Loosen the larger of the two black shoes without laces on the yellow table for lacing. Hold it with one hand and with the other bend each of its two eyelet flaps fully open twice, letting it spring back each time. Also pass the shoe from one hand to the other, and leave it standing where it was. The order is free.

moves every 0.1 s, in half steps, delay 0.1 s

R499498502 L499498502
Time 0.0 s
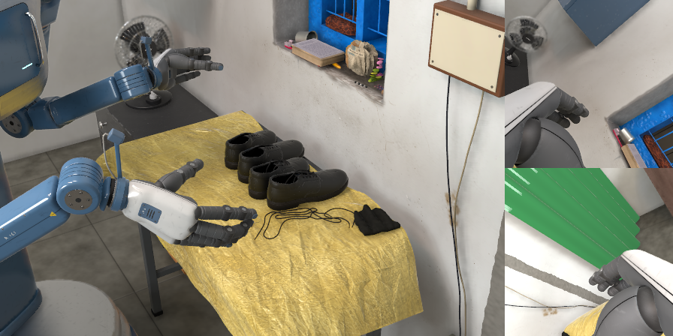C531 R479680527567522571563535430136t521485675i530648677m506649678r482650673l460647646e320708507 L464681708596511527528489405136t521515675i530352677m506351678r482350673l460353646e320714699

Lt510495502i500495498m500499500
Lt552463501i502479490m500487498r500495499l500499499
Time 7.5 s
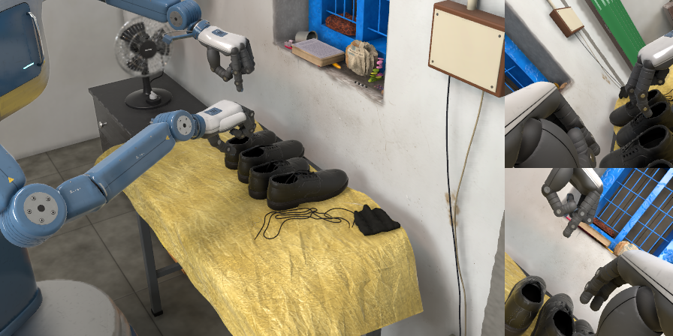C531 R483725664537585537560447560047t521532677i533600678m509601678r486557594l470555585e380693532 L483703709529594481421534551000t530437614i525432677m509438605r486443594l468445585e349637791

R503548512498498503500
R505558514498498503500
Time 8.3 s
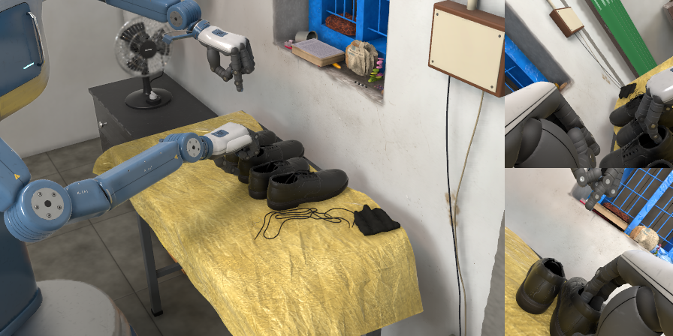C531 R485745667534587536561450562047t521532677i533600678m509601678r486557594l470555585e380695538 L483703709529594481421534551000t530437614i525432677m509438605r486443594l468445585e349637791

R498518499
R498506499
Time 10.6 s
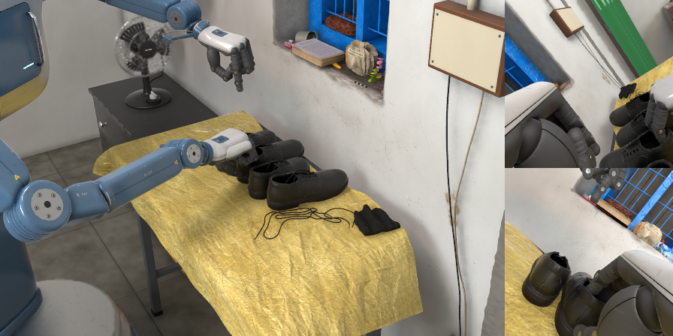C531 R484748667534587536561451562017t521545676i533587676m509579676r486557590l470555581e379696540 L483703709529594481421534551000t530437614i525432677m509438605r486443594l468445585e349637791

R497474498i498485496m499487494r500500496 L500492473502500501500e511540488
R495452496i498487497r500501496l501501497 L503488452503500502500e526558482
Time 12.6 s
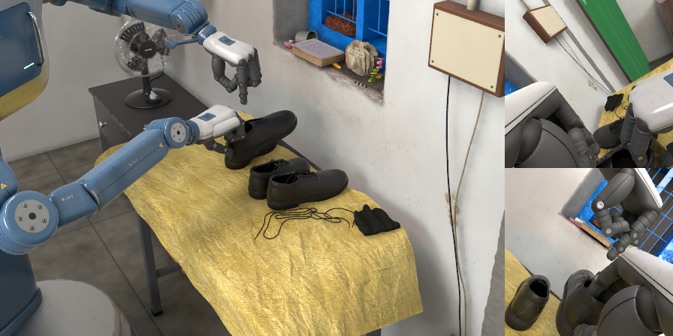C531 R479726661538584539558446561014t520545676i532584677m508577676r485561579l469559572e375695527 L487700677521597486418525552000t530437614i525432677m509438605r486443594l468445585e377652785

L506552495496500492500e484536485
L504552495493500492500e479538484
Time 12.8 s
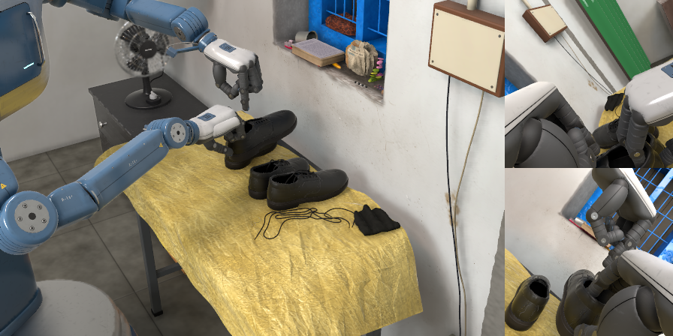C531 R479726661538584539558446561014t520546676i532584677m509577676r485561579l469559572e375695528 L488705677524596485419528551000t530437614i525432677m509438605r486443594l468445585e375654784

L502546497493498492500e478534486
L500536500495498494500e480528487
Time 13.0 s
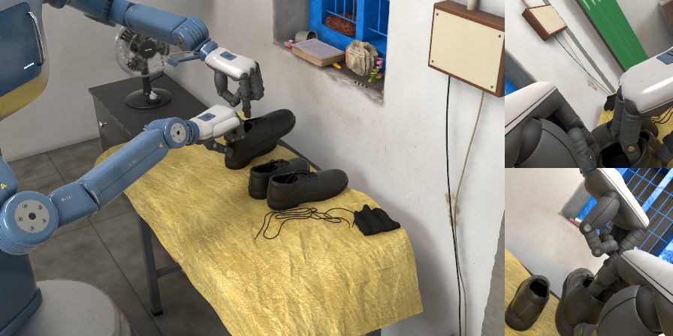C531 R479726661538584539558446561013t521546676i532584677m510577677r485561579l469559572e375695528 L489712676527595483420532550000t530437614i525432677m509438605r486443594l468445585e372660782

L502524504496500492500e480522490
L504514511494500491500
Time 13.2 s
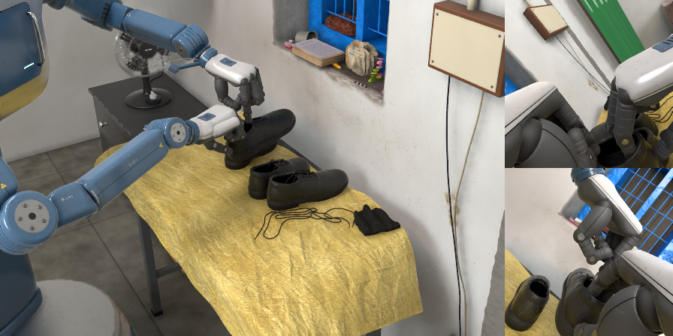C531 R479726661538584539558446561013t521546676i532584677m510577677r485561579l469559572e375695528 L489714676528594482420533550000t530437614i525433677m509438605r486443594l468445585e371661781

L504504518494500488500i500499500
L497494520494500488500
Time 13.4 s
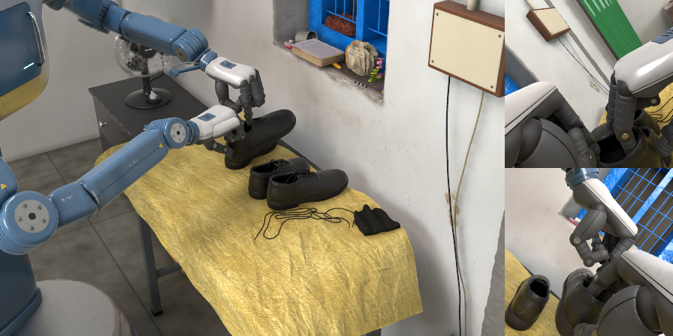C531 R479726661538584539558446561013t521546676i532584677m510577677r485561579l469559572e375695528 L491716678532592479422538549000t530437614i525433677m509438605r486443594l468445585e366663780

L491492516494500491500
L492494507i499497501
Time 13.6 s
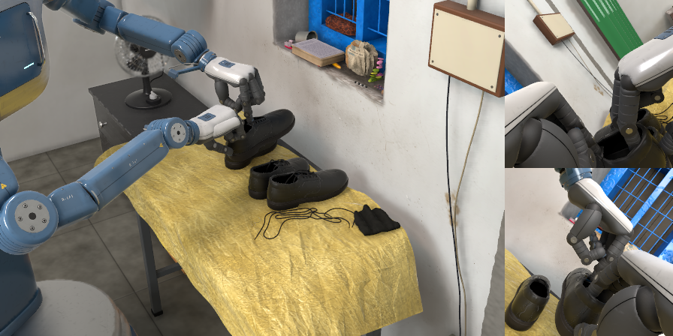C531 R479726661538584539558446561013t521546676i532584677m510578677r485561579l469559572e375695528 L490715680536591477423542548000t530438614i525434676m509438605r486443594l468445585e363663780

hold
Li499496501
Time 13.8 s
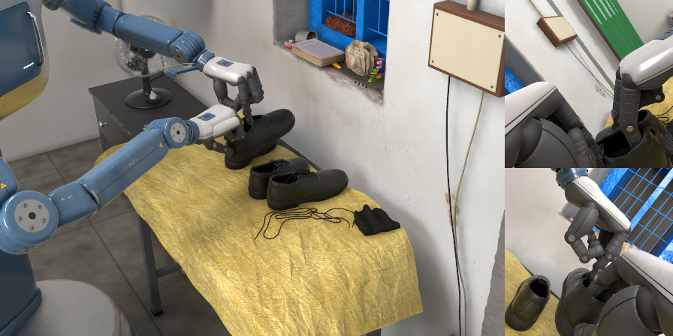C531 R479726661538584539558446561013t521546676i532584677m510577677r485561579l469559572e375695528 L490715680536590477423543548000t530437614i525433677m509438605r486443594l468445585e362663780

hold
L493496502500500497500
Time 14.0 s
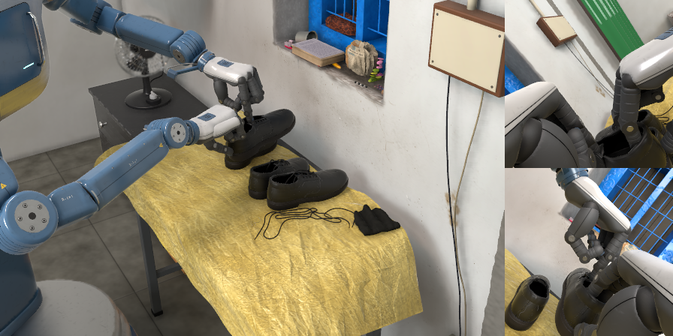C531 R479726661538584539558446561013t521546676i532584677m510577677r485561579l469559572e375695528 L490715680536590477423543548000t530437614i525433676m509438605r486443594l468445585e362663780

L483494512498500493500
L474494521497500490500i499496501
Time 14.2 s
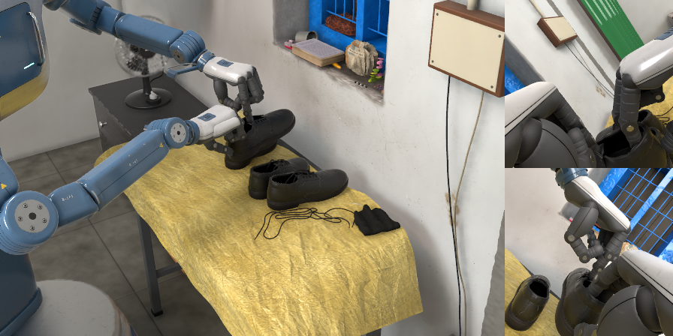C531 R479726661538584539558446561013t521546676i532583676m510578677r485561579l469559572e375695528 L489715681538590476424544548000t530437614i525433676m509438605r486443594l468445585e359663780

L470494523498500493500i499495502
L474496518
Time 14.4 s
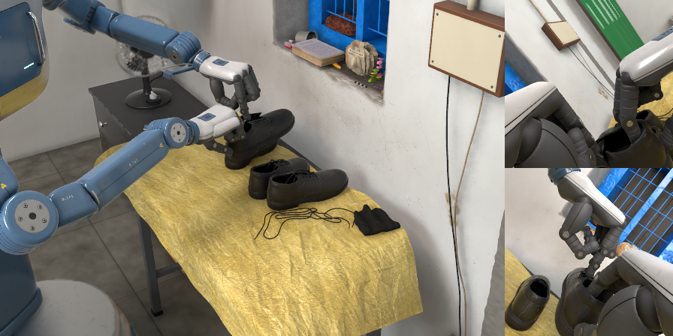C531 R479726661538584539558446561013t521546676i532583676m510578677r485561579l469559572e375695527 L486714683540588475425547547000t530437614i524432677m509438605r486443594l468445585e354662781

L484498511
hold
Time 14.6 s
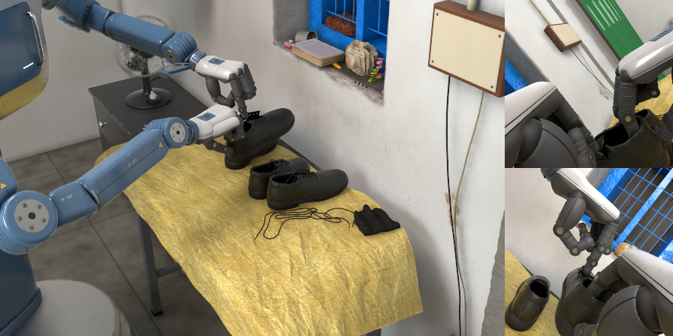C531 R479726661538584539558445561013t521546676i532583676m510578677r485561579l469559572e375695527 L485714685540588475425547547000t530437614i524428678m509438605r486443594l468445585e352661781

hold
L498496499
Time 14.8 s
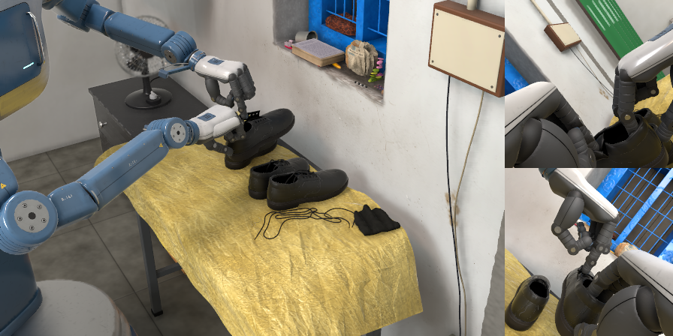C531 R479726661538584539558445561013t521546676i532583676m510578677r485561579l469559572e375695527 L485714685540588475425547547000t530437614i524428678m509438605r486443594l468445585e352661781

hold
Li500501500
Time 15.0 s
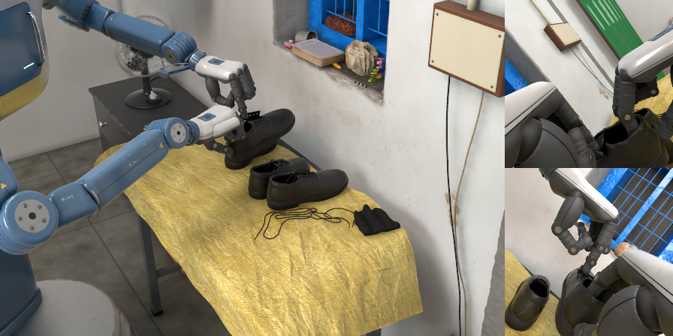C531 R479726661538584539558445561013t521546676i532583676m510578677r485561579l469559572e375695528 L485714685540588475425547547000t530437614i524428678m509438605r486443594l468445585e352661781

L496494499
Li500502499
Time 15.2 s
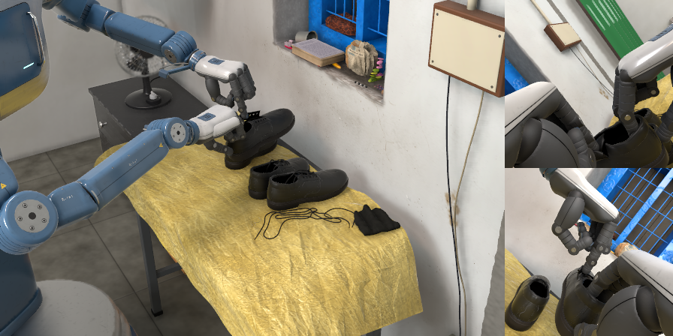C531 R479726661538584539558445561013t521546676i532583676m510578677r485561579l469559572e375695528 L485714685540588475425547547000t530437614i524428678m509438605r486443594l468445585e352661782

Li501504499
Rt508541482i499489496 Li500503499
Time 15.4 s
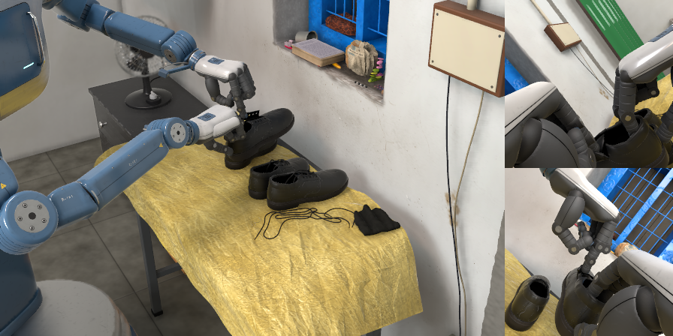C531 R479726661538584539558445561013t521546676i532583676m510578677r485561579l469559572e375695528 L485714685540588475425547547000t530437614i524431677m509438605r486443594l468445585e352661782

hold
hold
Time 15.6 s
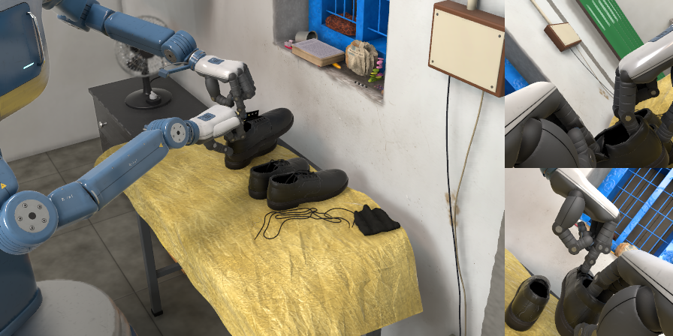C531 R479726661538584539558445561012t521546676i532582676m510578677r485561579l469559572e375695527 L485714685540588475425547547000t530437614i524431677m509438605r486443594l468445585e352661782

L501494496
L508492489i500502499
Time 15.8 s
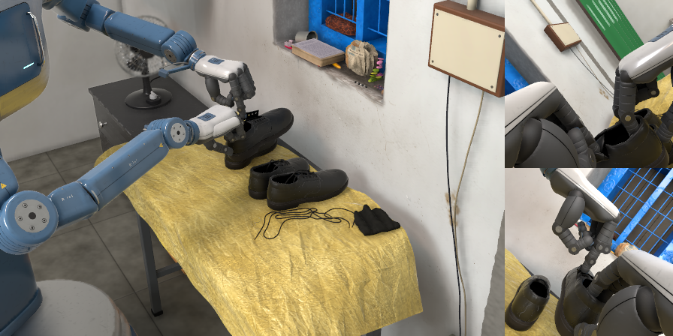C531 R479726661538584539558445561012t521547676i532582676m510578677r485561579l469559572e375695527 L485714685540588475425547547000t530437614i524431677m509438605r486443594l468445585e352661782

L517494480502500504500
L524500475506500509500i500502499
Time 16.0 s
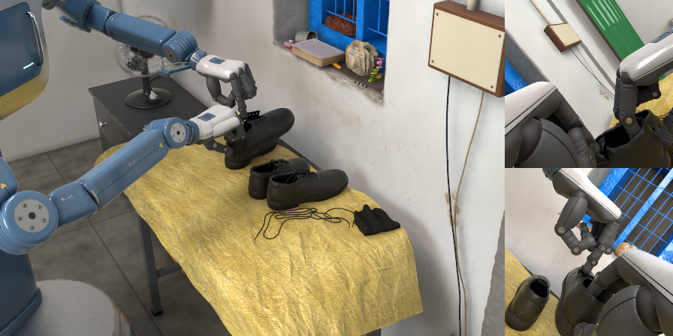C531 R479726661538584539558446561012t521547676i532583676m510578677r485561579l469559572e375695527 L487713683539589476425546547000t530437614i525433676m509438605r486443594l468445585e355662781

L526504475508500513500i500503499
L522504477509500514500i500501500
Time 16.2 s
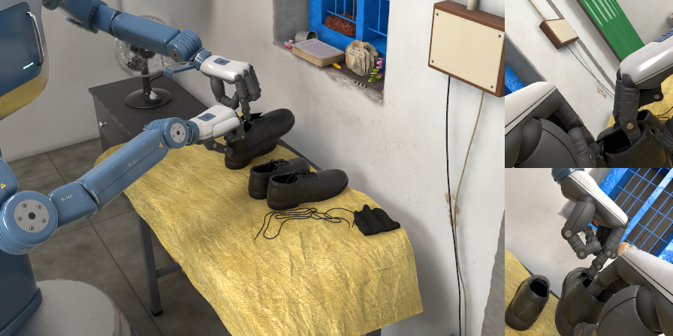C531 R479726661538584539558446561012t521547676i532583676m510578677r485561579l469559572e375695527 L489714681536590477423543548000t530437614i525434676m509438605r486443594l468445585e359662781

L521498478511500516500i500501500
L524488475511500516500i500497501
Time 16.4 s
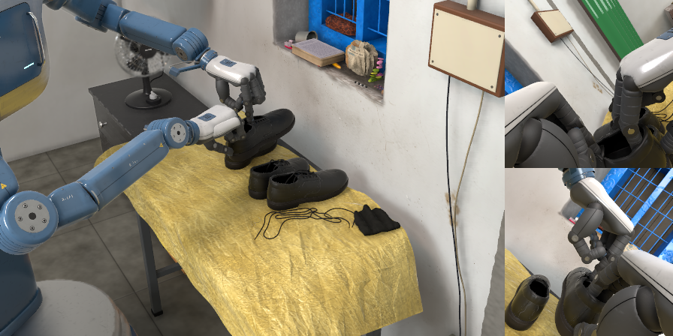C531 R479726661538584539558446561012t521547676i532583676m510578677r485561579l469559572e375695528 L491715679531593480421537549000t530437614i525435676m509438605r486443594l468445585e366662781

L528484473509500514500i499496501
L527484470509500514500
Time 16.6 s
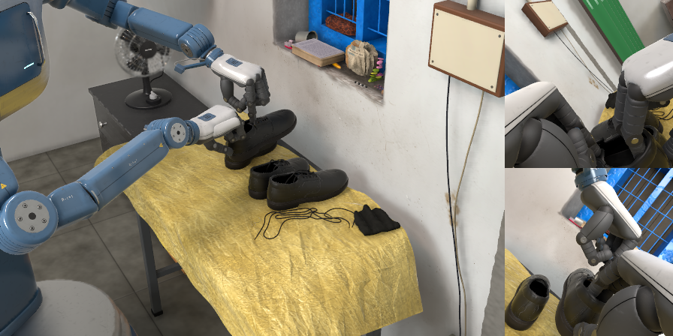C531 R479726661538584539558446561012t522547676i532583676m510577677r485561579l469559572e375695528 L495714676524596485419529551000t530437614i525435676m509438605r486443594l468445585e379658781

L523488472507500510500
L519492474504500505500
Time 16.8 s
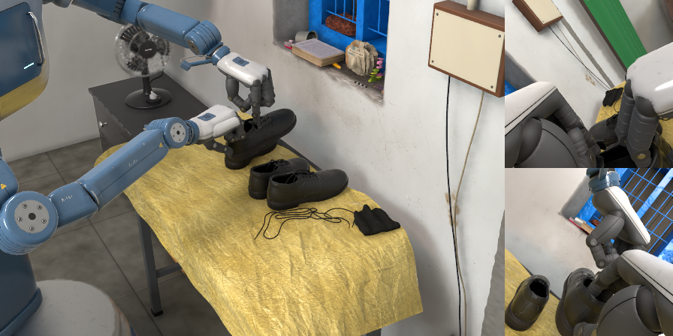C531 R479726661538584539558446560012t522547676i532583676m510577677r485561579l469559572e375695528 L497713673520597488418523551000t530438614i525435676m509438605r486443594l468445585e388656780

Rt507542482i500489497m497488495 L510496483i499495502
L504496491i499495502
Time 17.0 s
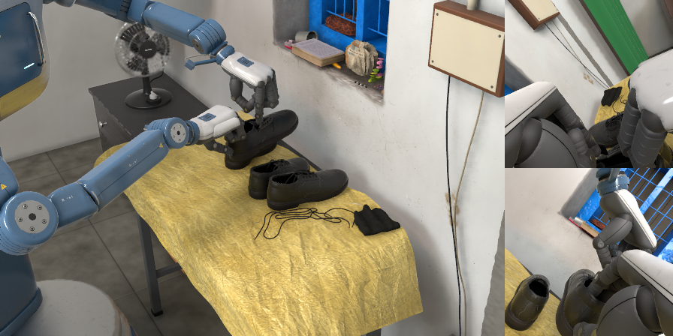C531 R479726660538584539559446560012t522547676i532585676m510577676r485561579l469559572e375695528 L499713672519598488417522552000t530438614i525437675m509438605r486443594l468445585e391656779

hold
L498498499i499492503
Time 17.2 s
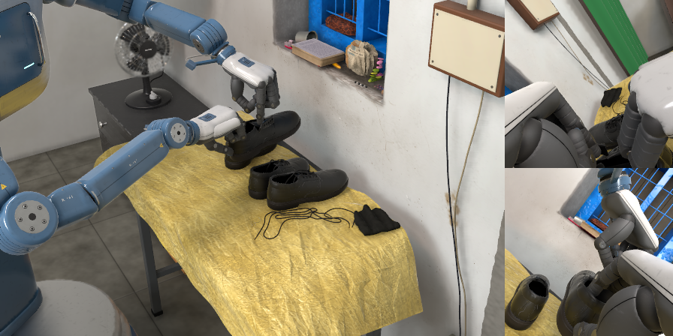C531 R479726660537584539559446560013t522547676i532585677m509577677r485561579l469559572e375695528 L499713671519597488417522552000t530438614i525437675m509438605r486443594l468445585e391656779

Ri499486496m499490496
L492498504i498490503
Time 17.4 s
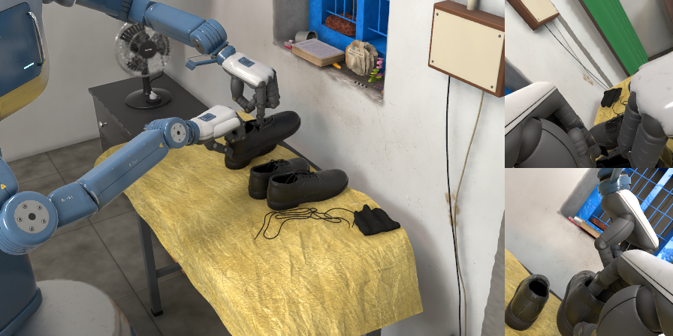C531 R479726660537584539559446560013t522547676i532585677m508577677r485561579l469559572e375695528 L499713671519597488417523552000t530437614i525436675m509438605r486443594l468445585e391656779

L484496515i498490503
L475500524496500495500i498490503
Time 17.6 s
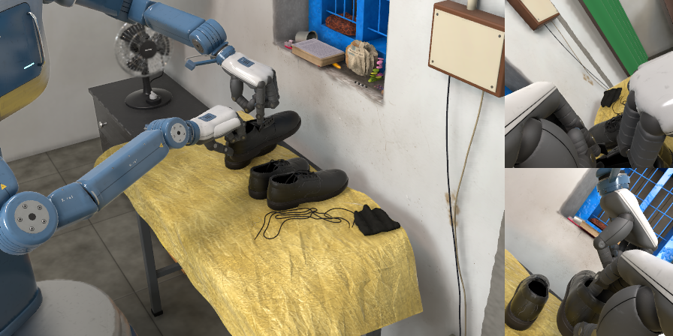C531 R479726660537584539559446560013t522547676i532585677m509577677r485561579l469559572e375695528 L498713672519597488417523552000t530438614i525434676m509438605r486443594l468445585e391656780

L468506529493500490500
L467512530491500486500
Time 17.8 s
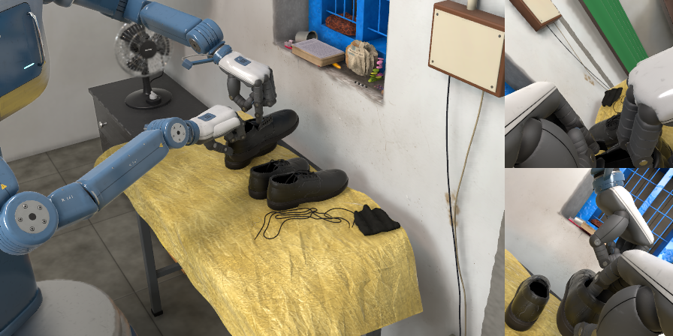C531 R479726661537584539558446560012t521547676i532585677m509577677r485561579l469559572e375695528 L495714675522596486418527551000t530437614i524427678m509438605r486443594l468445585e382657781

L470512527492500484500i500498500
L472506524492500484500i500499500
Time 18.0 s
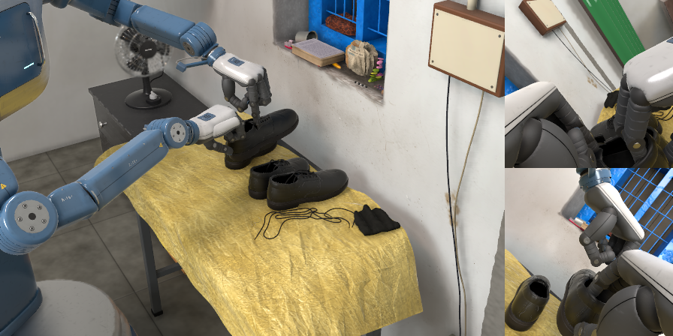C531 R479726661538584539558446561012t521547676i532584677m509577677r485561579l469559572e375695528 L493715678528595482420533550000t530437614i523426679m509438605r486443594l468445585e373660782

Rt507540482i500488496 L473498522492500484500i500501500
L472494524489498484500i500501500
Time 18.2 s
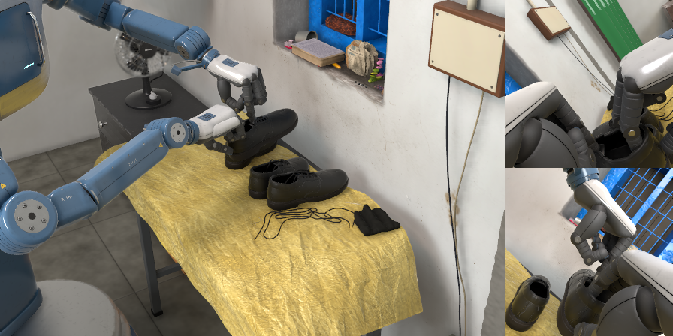C531 R479726661538584539558446561012t521547676i532584677m509578677r485561579l469559572e375695528 L491715679531593480421537550000t530437614i524429678m509438605r486443594l468445585e369661781

R497494498 L471494526489498484500i500502499
L473496522494500488500
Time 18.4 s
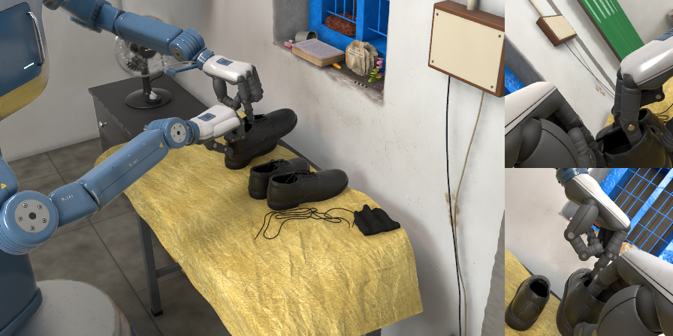C531 R479726661538584539558446561012t521547676i532584676m509578677r485561579l469559572e375695527 L489714682537590477423543547000t530437614i524428678m509438605r486443594l468445585e362662781

L478498516498500493500i500502499
L486500509
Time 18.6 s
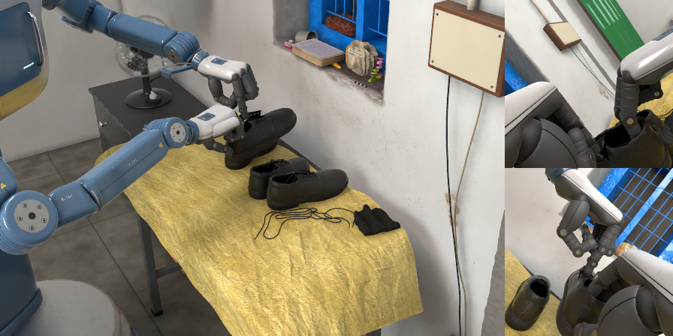C531 R478726661538584539558445561012t521547676i532583676m509578677r485561579l469559572e375695527 L486714684540588475425548547000t530437614i525434676m509438605r486443594l468445585e353662781

Rt507541481i499490497m499489495 Li499498501
L494498501i499497501
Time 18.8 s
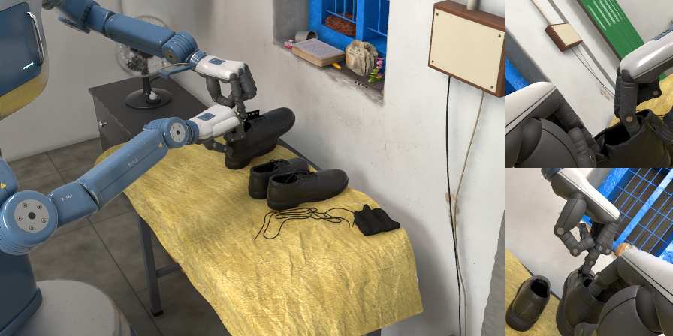C531 R478726661538584539558446561012t520547676i532583676m509578677r485561579l469559572e376695527 L486714684541588475425548546000t530437614i525433676m509438605r486443594l468445585e352662781

hold
hold
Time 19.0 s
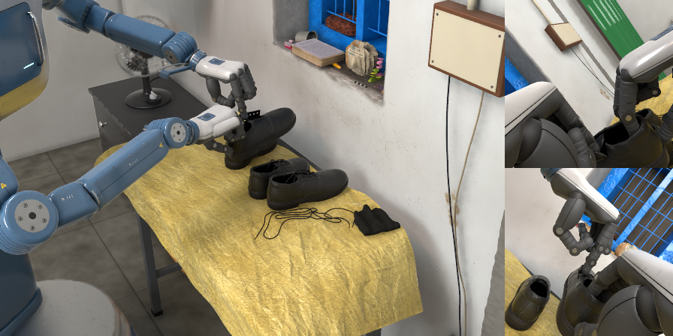C531 R479726661538584539558446561012t521548676i532584676m509578677r485561579l469559572e376695527 L485714685540588475425547546000t530437614i524430678m509438605r486443594l468445585e352662781

Li500501500
L500496497i500502499
L507490490
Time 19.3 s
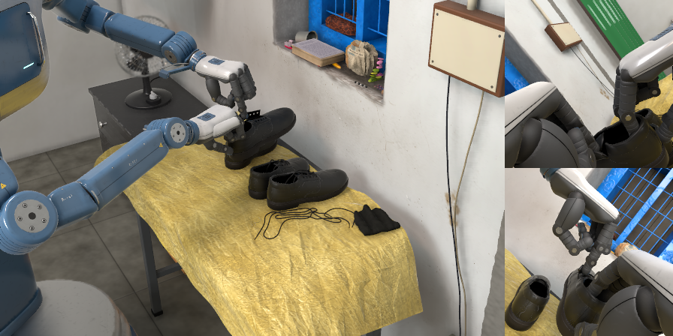C531 R479726661538584539558446561012t521548676i532584676m509578677r485561579l469559572e375695527 L485714685540588475425547546000t530437614i524430678m509438605r486443594l468445585e352662781

Rt508541482m498487495 L514488481500502503500i500502499
L521492476504502508500i500498501
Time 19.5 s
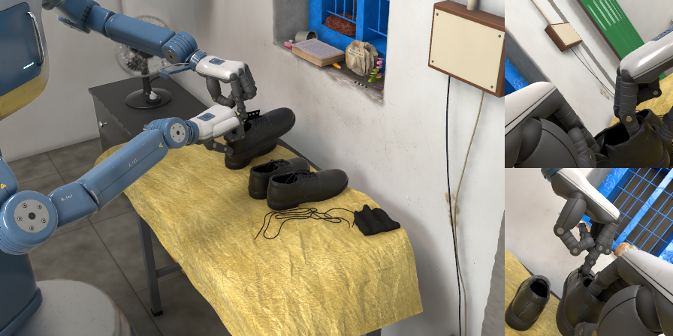C531 R479726661538584539558446561012t521548676i532584676m510578677r485561579l469559572e375695527 L486714684540588475425548546000t530437614i525434676m509438605r486443594l468445585e353663781

L526500475508500513500
L524504475511500516500i500498501
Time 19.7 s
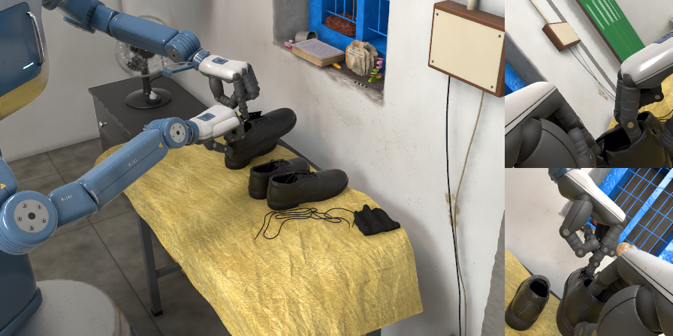C531 R479726661538584539558446561012t521548676i532584676m509578677r485561579l469559572e375695527 L488713681538589476425545548000t530438614i525435676m509438605r486443594l468445585e358662781

L520500477511500516500i499498501
L518492479509500514500
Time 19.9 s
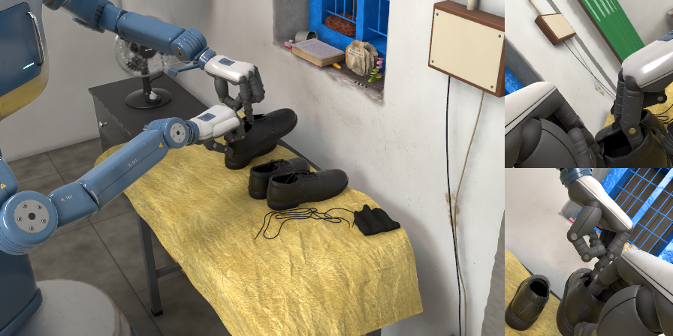C531 R479726661538584539558446561012t521548676i532584676m509578677r485561579l469559572e375695527 L491715679531593480421537549000t530437614i525433677m509438605r486443594l468445585e370661781

L521486478509500514500e588464506
Rm499489495 L524484475509500514500
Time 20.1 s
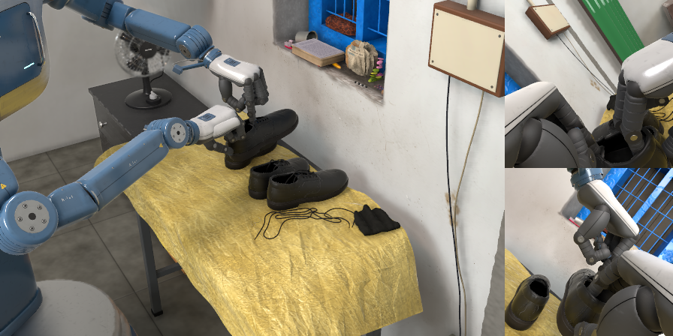C531 R479726661538584539558446561012t521548676i532584677m509578677r485561579l469559572e375695528 L493714677526595483419532550000t530437614i525434676m509438605r486443594l468445585e378658782

L525486474510500513500
L522490474507500508500
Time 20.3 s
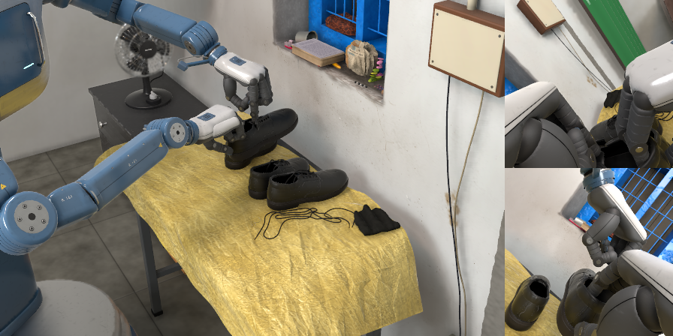C531 R479726661538584539558446561012t521548676i532584676m509578677r485561579l469559572e375695528 L496713675521597486418525551000t530437614i525434676m509438605r486443594l468445585e387655781

L518492476i499496501
L508494483
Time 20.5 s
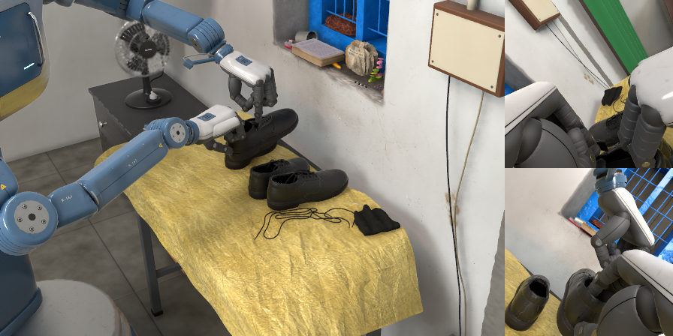C531 R479726660538584539558446560012t522548676i532585677m509577677r485561579l469559572e375695528 L498713672519598489417522552000t530437614i525435676m509438605r486443594l468445585e392654780

L500496493
Rt506541481i500486496 L497496498498500499500i499495502
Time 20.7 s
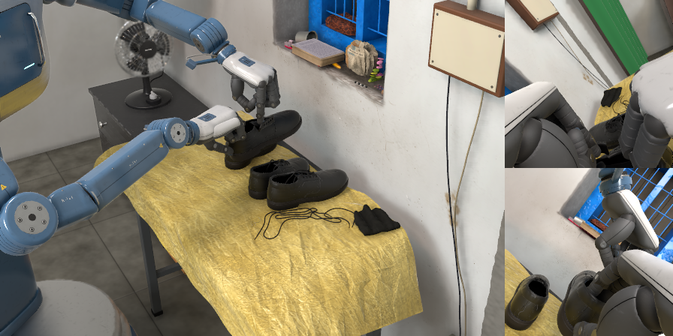C531 R479726660538584539559446560012t522548676i532586677m509577677r485561579l469559572e375695528 L499713671519598489417522552000t530438614i525437675m509438605r486443594l468445585e393654780

Li499494502
L497498500i499493502
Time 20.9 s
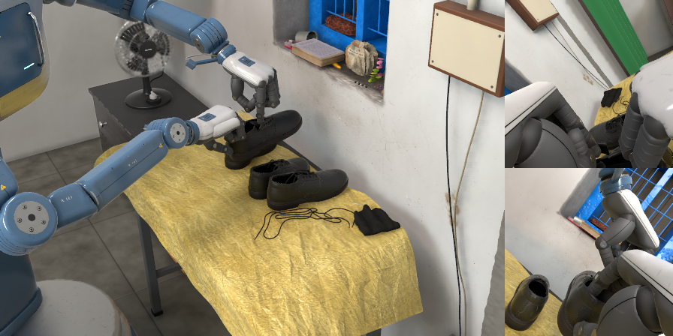C531 R479726660538584539559446560012t522548676i532585677m509577676r485561579l469559572e375696528 L499712671519598488417522552000t530438614i525437675m509438605r486443594l468445585e393654780

L488498509i498491503
Ri499487496m499491496 L478498519i498490504
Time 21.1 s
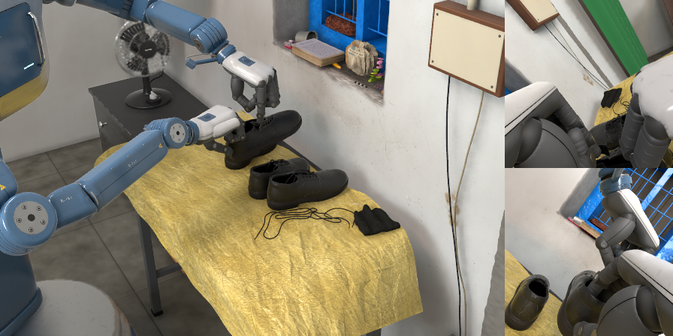C531 R479726660537584539559446560012t522548676i533585677m509577677r485561579l469559572e375696528 L499712671519598488417522552000t530437614i525436675m509438605r486443594l468445585e392654780

L469500524i498491503
L467498528
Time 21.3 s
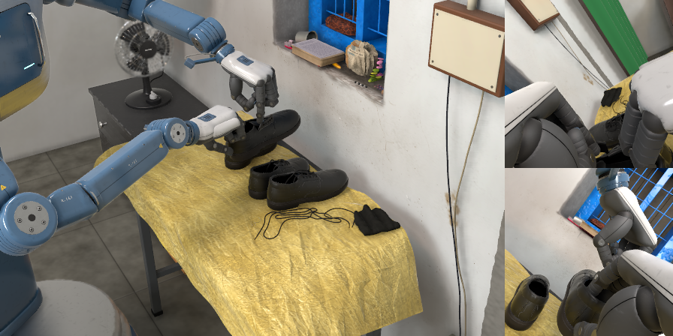C531 R479726660537584539559446560012t522548676i533585677m509577677r485561579l469559572e375695528 L497712673519597488417522552000t530437614i524431677m509438605r486443594l468445585e390653781

L469486522500500503500
L478474516505502506500i500499500
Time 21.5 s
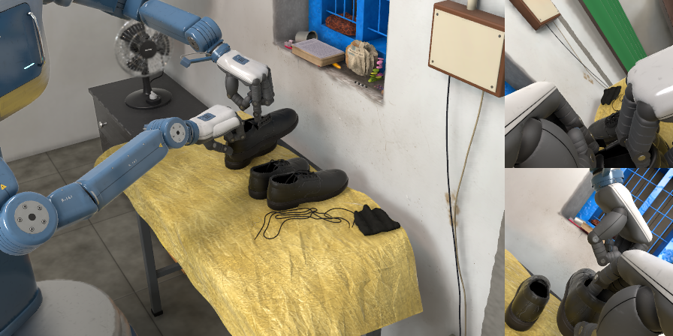C531 R479726661538584539558446560012t522548676i533585677m510578677r485561579l469559572e375695527 L494712676519597488417523552000t530437614i524427678m509438605r486443594l468445585e384652783

L489464504510510510500i500501500
L500460497516518512500i501504499
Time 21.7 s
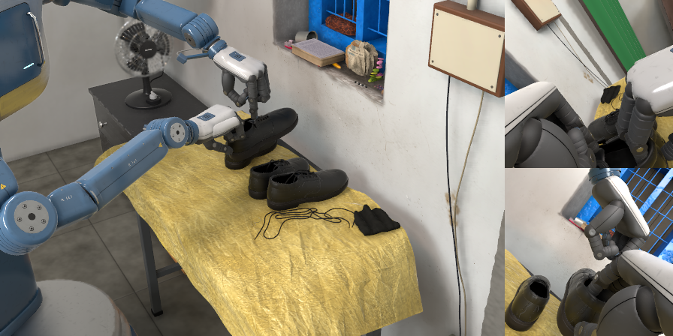C531 R478726661538584539558446561012t521548676i533585677m510578677r485561579l469559572e375695527 L492710678517598489417520553000t530437614i524428678m509438605r486443594l468445585e386647785

L505464494520522513500
L505470494519524512500i500503499
